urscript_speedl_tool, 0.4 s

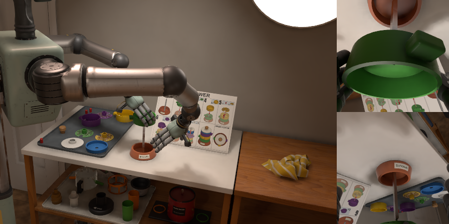R 49 770 1459, -32 84 44, -81 0 -59, 126, tips 0 -75 145, 23 74 147, 0 74 147, -23 74 147. L -75 728 1629, 45 85 27, -50 -1 87, 104, tips 0 60 146, 23 -59 147, 0 -61 147, -23 -58 148. Base. Camera 937, 2 39 92, 100 -6 0

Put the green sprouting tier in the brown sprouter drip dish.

speedl(in_tool([0.000, 0.000, 0.000, 0.00, 0.00, 0.00]), a=5) # right
rq_move(0) # right
set_thumb([0.000, 0.000, 0.000]) # right
set_index([0.000, 0.000, 0.000]) # right
set_middle([0.000, 0.000, 0.000]) # right
set_ring([0.000, 0.000, 0.000]) # right
speedl(in_tool([0.034, 0.001, 0.053, 0.00, 0.00, 0.00]), a=5) # left
rq_move(75) # left
set_thumb([0.000, 0.000, 0.000]) # left
set_index([0.000, 0.000, 0.000]) # left
set_middle([0.000, 0.000, 0.000]) # left
set_ring([0.000, 0.000, 0.000]) # left
set_base([0.000, 0.000, 0.000])
